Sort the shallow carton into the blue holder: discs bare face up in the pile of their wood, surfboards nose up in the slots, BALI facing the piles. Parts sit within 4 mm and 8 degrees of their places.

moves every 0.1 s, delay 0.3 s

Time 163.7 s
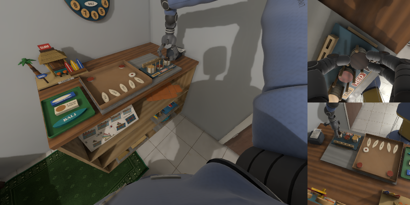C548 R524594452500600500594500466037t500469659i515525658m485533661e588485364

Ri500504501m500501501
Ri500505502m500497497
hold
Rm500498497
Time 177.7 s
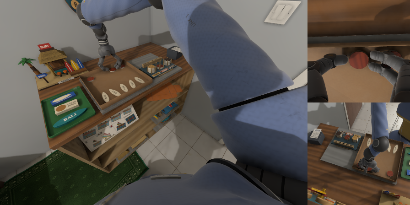C548 R416604433500600500581500559048t500464659i515534660m485535661e503493365

Ri500495500
Rt500501500i500499500m500499500
Rt500503499i500499499m500498499
Rt500505498i500498499m500497499
R500498499t500507497i500496498m500495498
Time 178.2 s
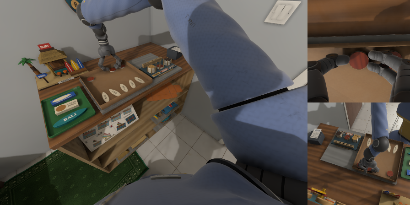C548 R416604433500600500581500559040t500468659i515530660m485532660e503493365

R500491499t500506498
R500482499m500493498
R502469498500501500500
R508460498500503500500
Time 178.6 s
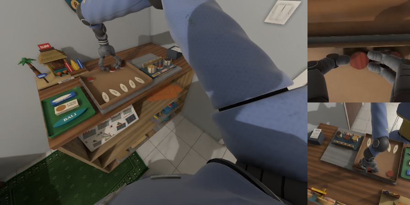C548 R416604433500600500581500559038t500469658i515528659m485533660e503493365

R523462500500507500500i500498500
R538472502500512500500
R549486503500515500500
R552495503499517500500
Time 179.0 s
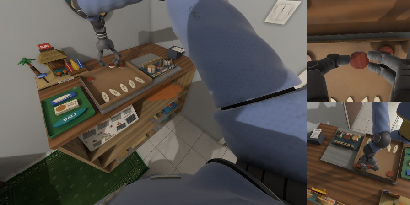C548 R419590433500600500583500556038t500469659i515527659m485533661e508484362

R553499503499517499500
R553499503499517499500
R552498502500517500500
R553499502500517500500
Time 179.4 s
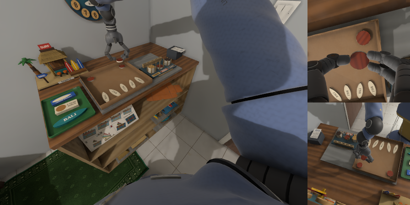C548 R439585434499600500593501536038t500469659i515527659m485533661e530480366

R554498502500517499500e545500502
R552498503499517499500e537492495
R551498502499517500500e537492494
R552499502500517500500e541500496
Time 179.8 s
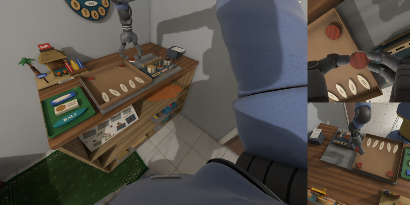C548 R463585436499600501599501511038t500469659i515527659m485533661e552480368

R553499502500517499500e542505498
R553500502499516499500e540506497
R547502502500512500500e535506497
R539505501500508500500
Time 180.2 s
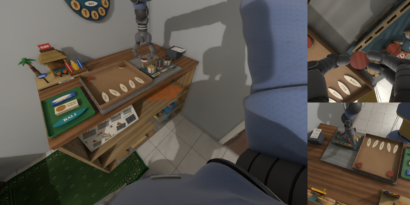C548 R486585437499600501599501485038t500469659i515527659m485533661e571478365

R529504500
R519504500500501499500
R509502500
hold
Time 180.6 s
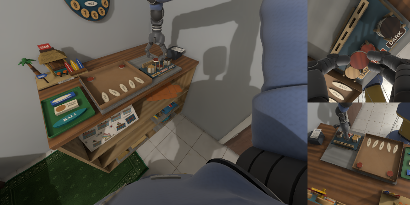C548 R505587438499600500595501469038t500469659i515527659m485533661e585480363

hold
hold
hold
R499502498
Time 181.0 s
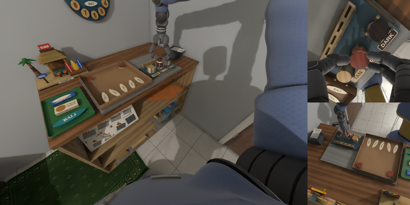C548 R509588438500600500595500469038t500469659i515527659m485533661e587480362

R499507498
R499513498
R499516499
R499516499
R499513499
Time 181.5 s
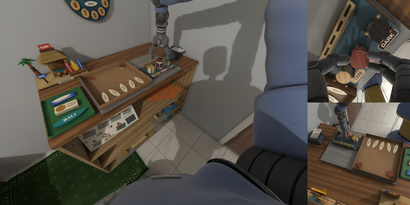C548 R509591438500600500595500469038t500469659i515527659m485533661e587482363

R499506498
hold
R500499499i500498499m500492497
R500499499i500499499
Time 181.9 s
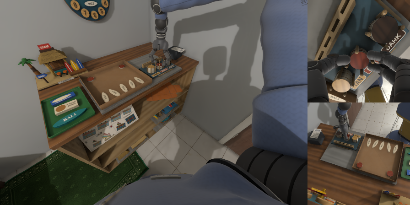C548 R508598438500600500595500469038t500469659i515527659m485533661e587485365

Rt500504499m500493498
hold
Rt500502499m500497499
Rt500500499i500500501m500501500
Rt500498500i500502500m500502500
Rt500497500i500503500m500503501
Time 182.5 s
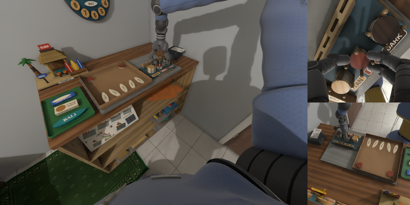C548 R508598438500600500595500469038t500469659i515527659m485533660e588485365

Rt500495501i500505500m500505504
Rt500497500m500502500
Rt500498500m500500499
hold
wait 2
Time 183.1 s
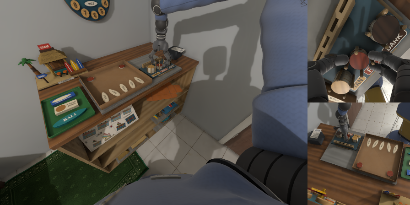C548 R508598438500600500595500469046t500464659i515532659m485535661e588485365

R499494499
R499489499
R499482498i500502500
R499478498i500502501
R499480499i500502501m500499499
R500486499e495494498
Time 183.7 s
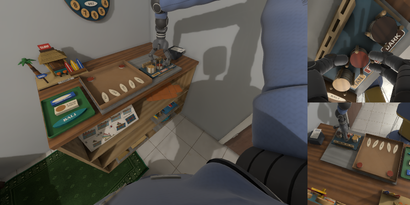C548 R508594438500600500595500469047t500464659i515532659m485535661e587483364

hold
R499496499i500501500
hold
hold
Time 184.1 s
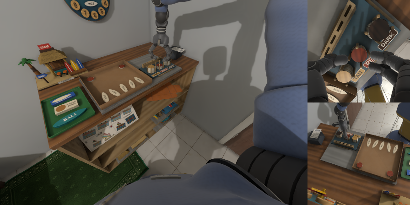C548 R509588438500600500595500469047t500464659i515534660m485535660e587480362

R498492498t500498503i500504507m500504507
R494485497t500494511i500508516m500508516
R480483492500499500500t500486516i500509514m500509514
R465488487500497499500t500488513
R453494484500497499500i500506504m500507504
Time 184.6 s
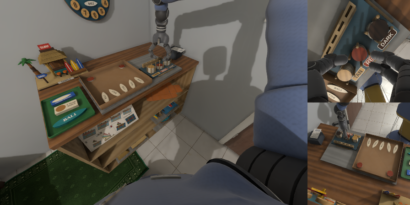C548 R507585438500600500595500469055t500462663i515540668m485540668e586478361

R449499483500497499500
R450502483499497500500e464500507
R450501483499497500500t500499500
R450501482500497500500t500499500
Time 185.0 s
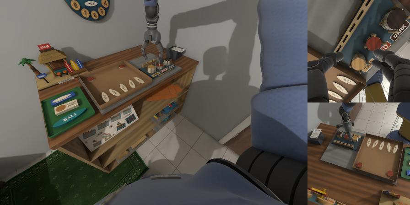C548 R490583432501600500596499473077t500449677i515549678m485549678e574477364

R449502482500496500500
R448501482500496500500e458496499
R448501482500497500500e454491494
R449501482500497500500e456495495
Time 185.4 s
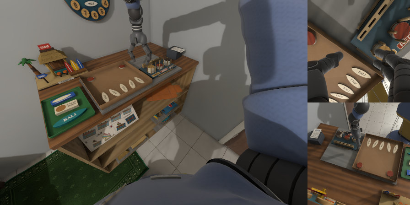C548 R468584425502600499597498477078t500449677i515549678m485550678e557476366

R450501482500497500500
R449502483500497500500
R449502483501496500500
R449502482501496500500
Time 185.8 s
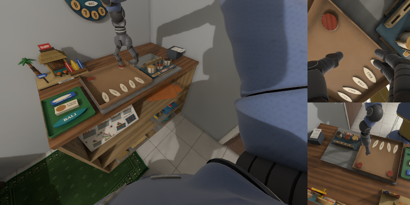C548 R446585418503600499598497482078t500449677i515549678m485550678e538473363

R450501482500497500500
R449501482500497500500
R449501482500497500500
R449502482500497500500
